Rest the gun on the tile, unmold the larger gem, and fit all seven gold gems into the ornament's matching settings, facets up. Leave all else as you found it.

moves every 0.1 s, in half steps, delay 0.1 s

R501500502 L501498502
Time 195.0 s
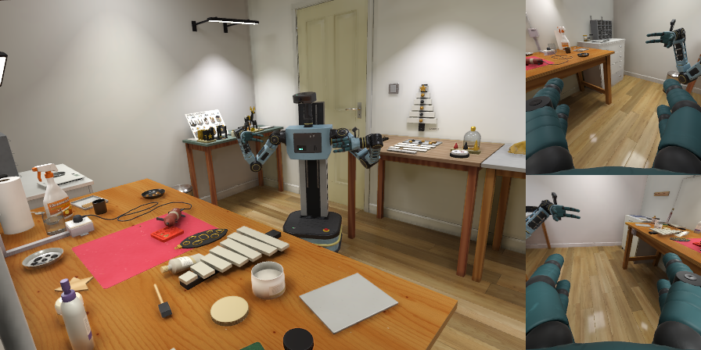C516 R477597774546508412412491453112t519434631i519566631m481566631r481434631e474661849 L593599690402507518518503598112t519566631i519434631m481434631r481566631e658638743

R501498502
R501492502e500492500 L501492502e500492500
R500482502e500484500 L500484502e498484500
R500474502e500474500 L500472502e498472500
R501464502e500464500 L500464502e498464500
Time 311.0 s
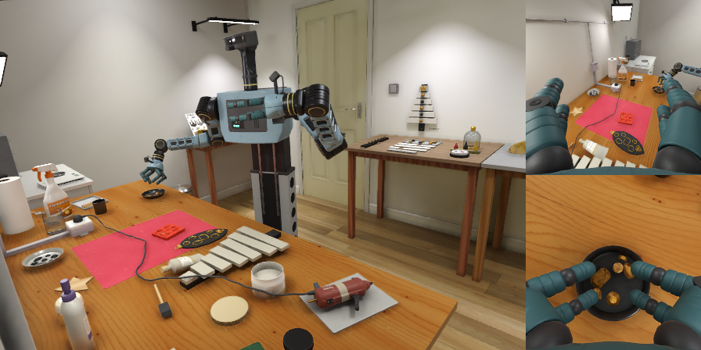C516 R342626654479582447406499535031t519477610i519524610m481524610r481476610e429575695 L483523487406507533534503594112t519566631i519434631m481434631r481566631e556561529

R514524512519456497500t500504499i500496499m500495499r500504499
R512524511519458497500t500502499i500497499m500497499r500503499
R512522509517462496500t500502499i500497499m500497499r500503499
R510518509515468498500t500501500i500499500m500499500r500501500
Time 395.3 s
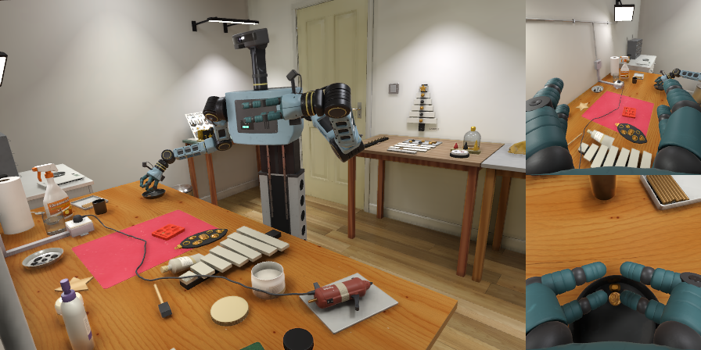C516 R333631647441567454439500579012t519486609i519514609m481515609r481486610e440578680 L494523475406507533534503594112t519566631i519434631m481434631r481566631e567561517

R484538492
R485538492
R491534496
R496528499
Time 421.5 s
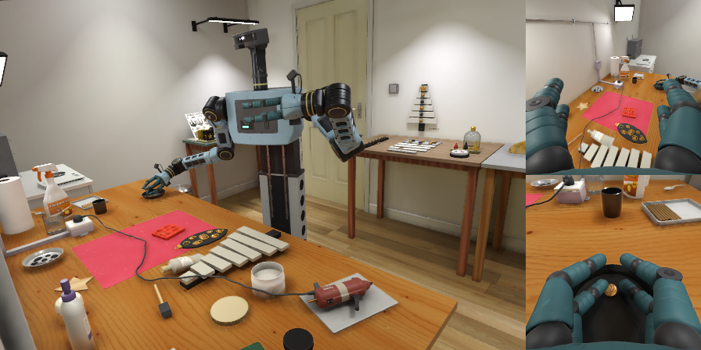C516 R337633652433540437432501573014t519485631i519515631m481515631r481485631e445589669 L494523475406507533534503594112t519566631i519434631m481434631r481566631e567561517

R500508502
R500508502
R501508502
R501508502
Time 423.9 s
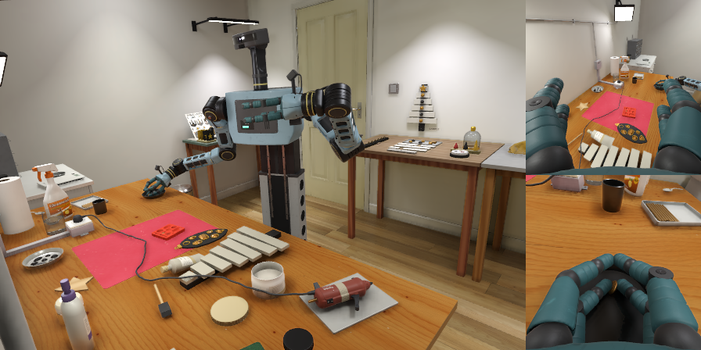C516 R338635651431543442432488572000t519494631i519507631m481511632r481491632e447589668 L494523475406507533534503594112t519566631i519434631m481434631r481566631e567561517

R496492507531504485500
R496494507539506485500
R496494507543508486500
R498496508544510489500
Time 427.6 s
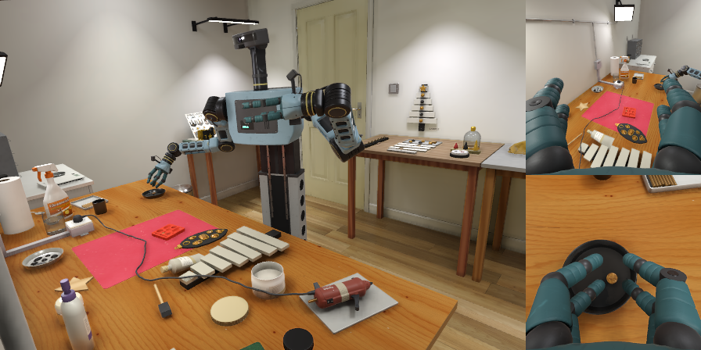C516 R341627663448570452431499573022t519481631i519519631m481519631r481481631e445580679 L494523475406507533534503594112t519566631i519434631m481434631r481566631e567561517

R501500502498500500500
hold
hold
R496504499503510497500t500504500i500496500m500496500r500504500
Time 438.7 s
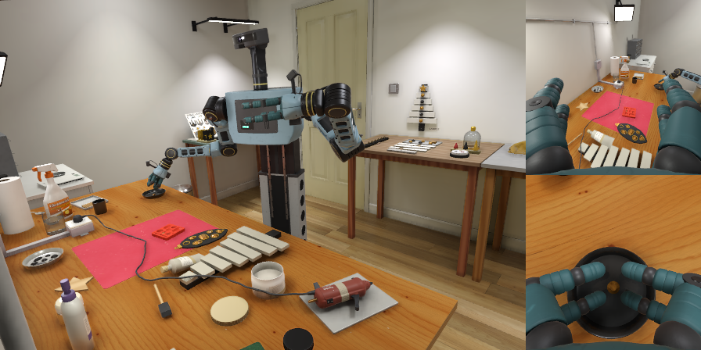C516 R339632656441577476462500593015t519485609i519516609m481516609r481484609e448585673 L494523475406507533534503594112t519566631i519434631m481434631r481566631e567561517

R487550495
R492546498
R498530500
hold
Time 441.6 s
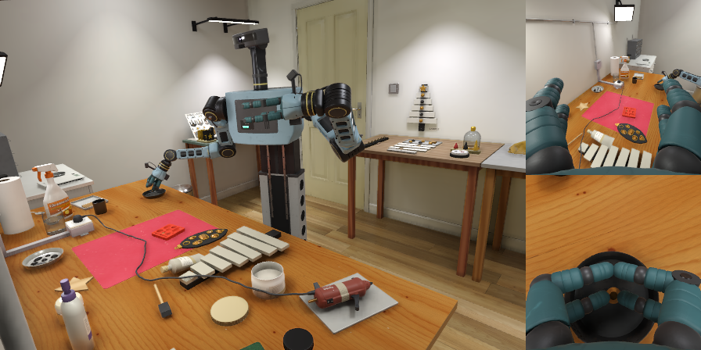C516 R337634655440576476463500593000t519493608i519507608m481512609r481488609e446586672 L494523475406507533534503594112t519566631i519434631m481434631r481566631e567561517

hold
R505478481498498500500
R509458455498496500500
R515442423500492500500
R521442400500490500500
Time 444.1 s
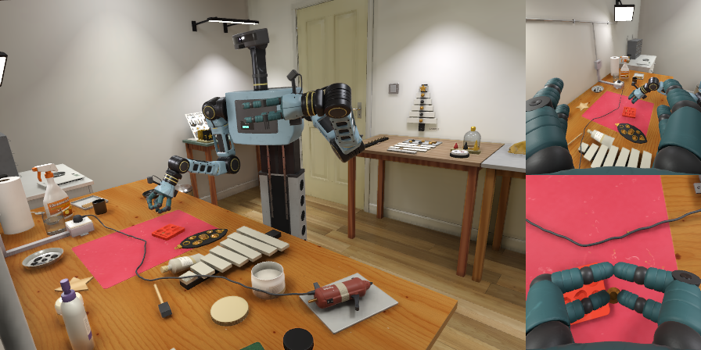C516 R382623546452577457433500574000t519493608i519507608m481512609r481488609e450601632 L494523475406507533534503594112t519566631i519434631m481434631r481566631e567561517

R589498393498486500500e494498449
R593500396499486498500e490496450
R594504398499486498500e484496450
R595512402499486498500e484494450
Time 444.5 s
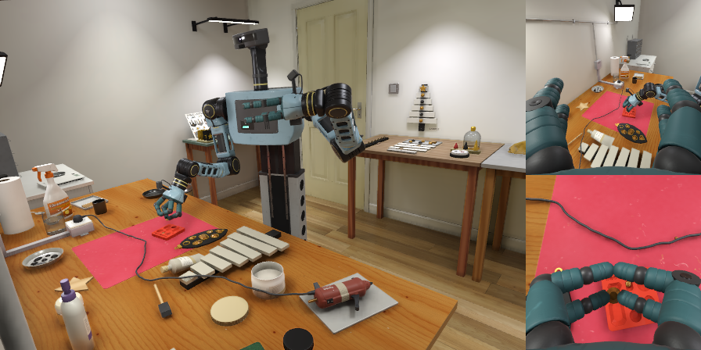C516 R397623527456577453428500569000t519493608i519507608m481512609r481488609e451600622 L494523475406507533534503594112t519566631i519434631m481434631r481566631e567561517

R588528413498488500500e474496458
R577544427498488500500e472496464
R558550444e480496472
R540544463499492498500
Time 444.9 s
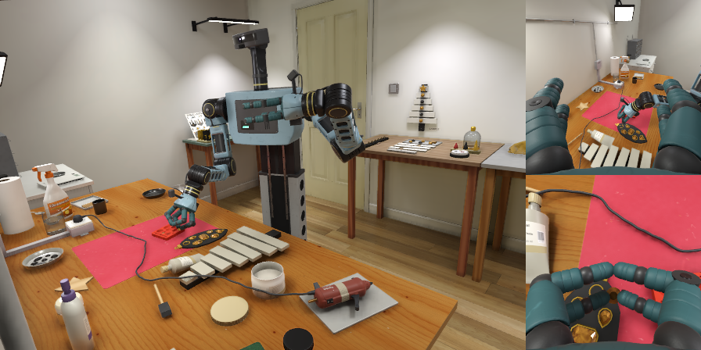C516 R412628512458576451423500564000t519493608i519507608m481512609r481488609e448599615 L494523475406507533534503594112t519566631i519434631m481434631r481566631e567561517

R523528481
hold
hold
R500500502500500500500
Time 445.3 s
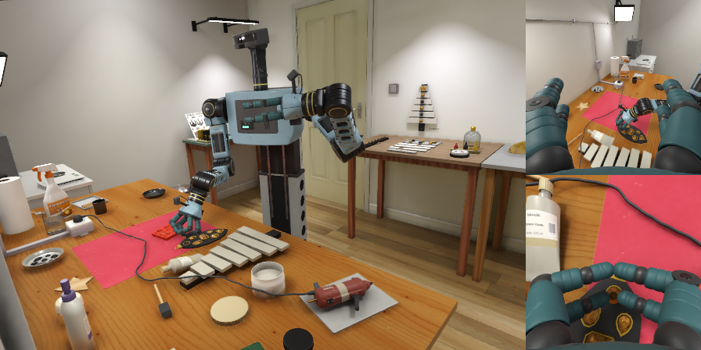C516 R416633508460576449422501562000t519493608i519507608m481512609r481488609e447599612 L494523475406507533534503594112t519566631i519434631m481434631r481566631e567561517

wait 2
R500500502
R499508504
R499520504500498500500
R497528503
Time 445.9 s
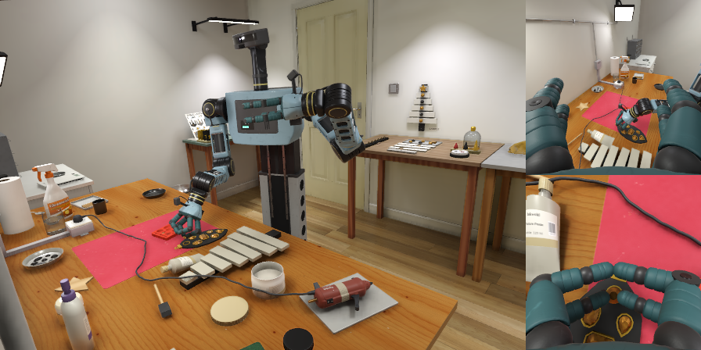C516 R416633508460577449422500562000t519493608i519507608m481512609r481488609e447599612 L494523475406507533534503594112t519566631i519434631m481434631r481566631e567561517

R497530503
R497522503
R499514504
hold
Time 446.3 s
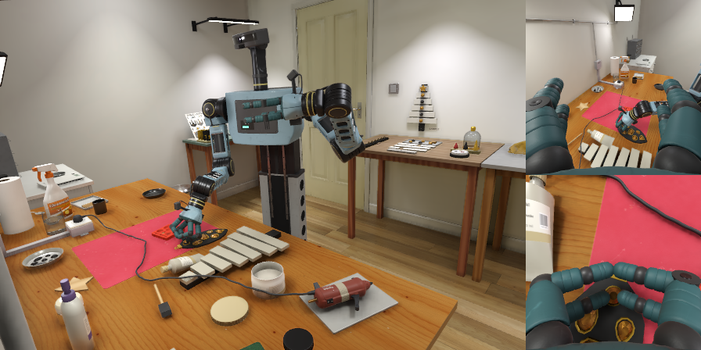C516 R416638509461577449421500562000t519493608i519507608m481512609r481488609e447599613 L494523475406507533534503594112t519566631i519434631m481434631r481566631e567561517

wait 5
R498498501
hold
hold
R499498504
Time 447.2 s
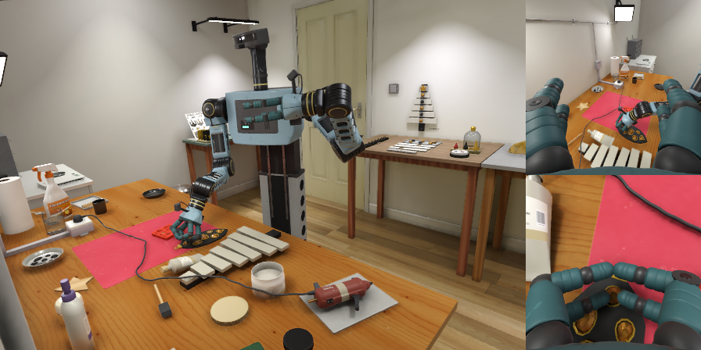C516 R416638509461577449421500561000t519493608i519507608m481512609r481488609e447599613 L494523475406507533534503594112t519566631i519434631m481434631r481566631e567561517

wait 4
Rt500498500i500501500m500499499r500501499
Rt500494501i500506501m500502500r500498500
Rt500491501i500508501m500504500r500496500
Ri500507501m500504500r500496500
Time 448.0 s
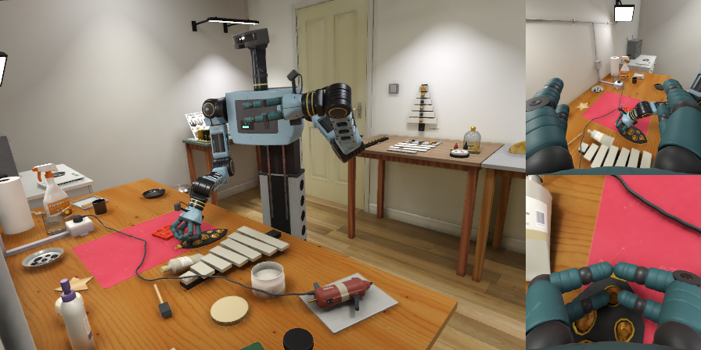C516 R416638509461577449421500561002t519491609i519509608m481512609r481488609e447599613 L494523475406507533534503594112t519566631i519434631m481434631r481566631e567561517

Rt500496500
hold
Ri500501500
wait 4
R500496502
R500482502
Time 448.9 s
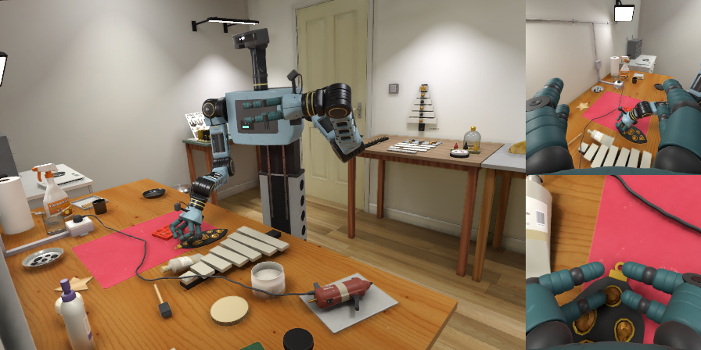C516 R416638509461577449421500561016t519484609i519516609m481516609r481484609e447599613 L494523475406507533534503594112t519566631i519434631m481434631r481566631e567561517

R500468502
R500458502
R499460504
R500472502
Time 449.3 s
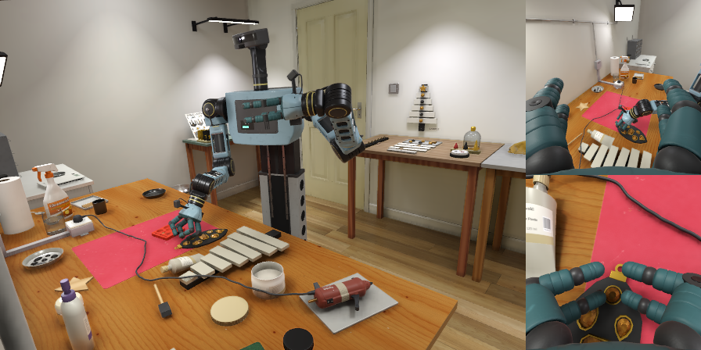C516 R416634509461577449421500561016t519484609i519516609m481516609r481484609e447599613 L494523475406507533534503594112t519566631i519434631m481434631r481566631e567561517

hold
R500494502
hold
hold
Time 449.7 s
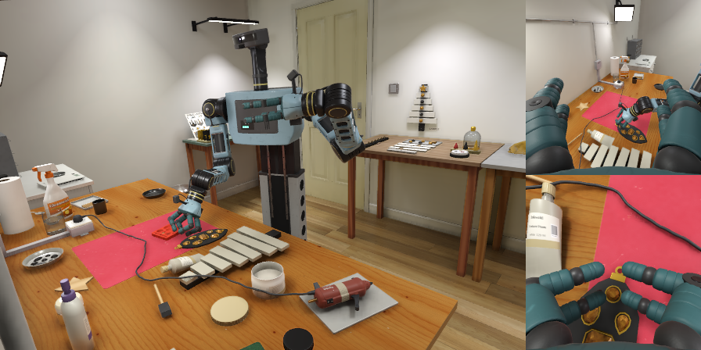C516 R416631509461577449421500561016t519484609i519516609m481516609r481484609e448599612 L494523475406507533534503594112t519566631i519434631m481434631r481566631e567561517

hold
R518482519498500501500t500490501i500510501m500510501r500490501e506502516
R538462537495500505500t500478511i500523513m500523513r500477513e517506537
R562442557490500508500t500472520i500534522m500534522r500466522e533508558
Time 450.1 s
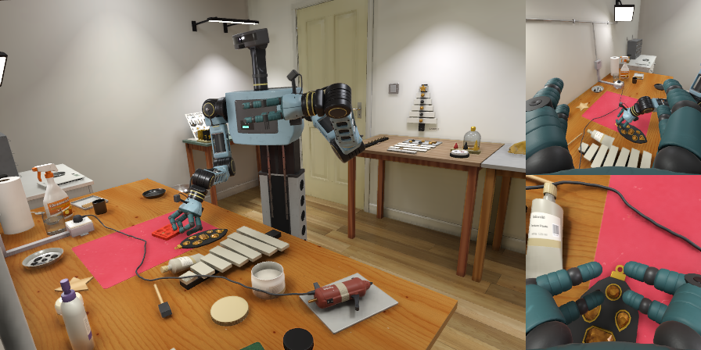C516 R417629510460576449421500561026t519478611i519521610m481521610r481479610e448599613 L494523475406507533534503594112t519566631i519434631m481434631r481566631e567561517

R575430569489500510500t500463518i500535519m500535519r500465519e540506568
R581426572489500510500i500523510m500523510r500477510e542502569
R575430569489502510500i500516502m500516502r500484502e538498563
R562442555490502508500m500508500r500492500
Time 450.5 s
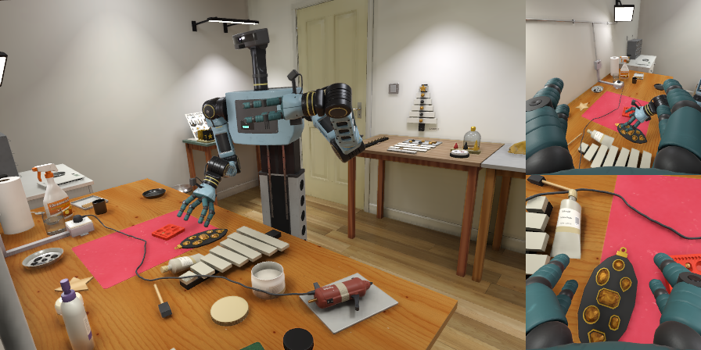C516 R429618520457571444421500561102t519439631i519557632m481557632r481443632e454600624 L494523475406507533534503594112t519566631i519434631m481434631r481566631e567561517

R547456543
R528472526495500503500
hold
hold
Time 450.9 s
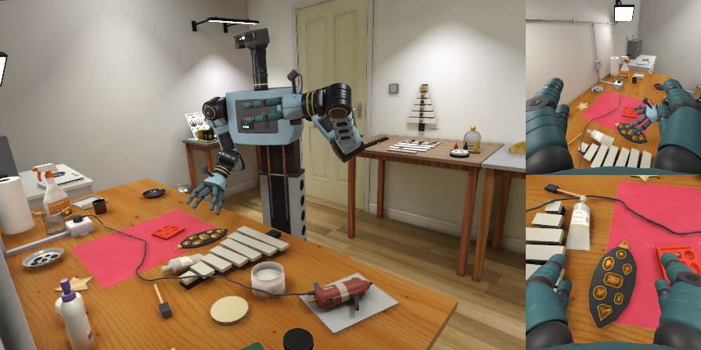C516 R437611527454567442421500562110t519437631i519564631m481563631r481437631e458599631 L494523475406507533534503594112t519566631i519434631m481434631r481566631e567561517

hold
hold
hold
hold
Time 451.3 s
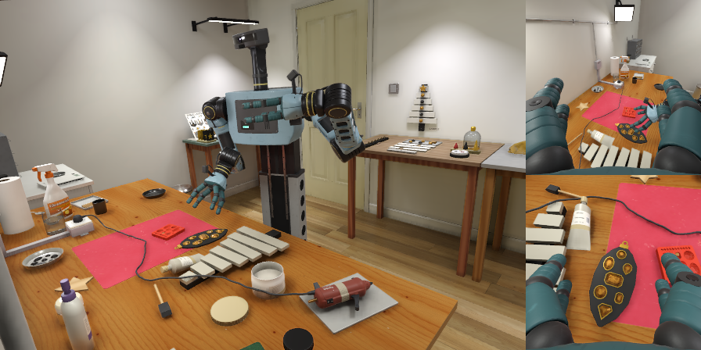C516 R437611527454567441421500562110t519437631i519564631m481563631r481437631e458599632 L494523475406507533534503594112t519566631i519434631m481434631r481566631e567561517

hold
hold
hold
hold
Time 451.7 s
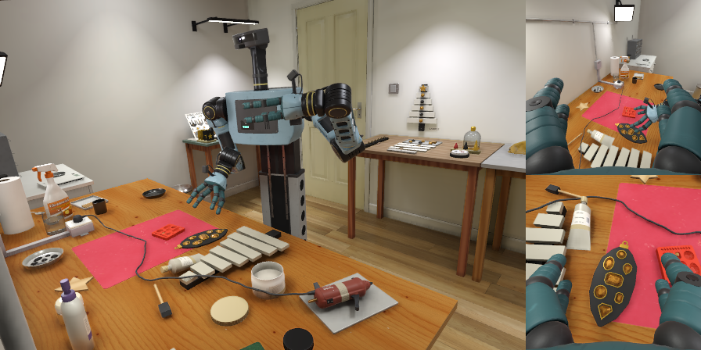C516 R437611527454567441421500562110t519437631i519564631m481563631r481437631e458599632 L494523475406507533534503594112t519566631i519434631m481434631r481566631e567561517

done
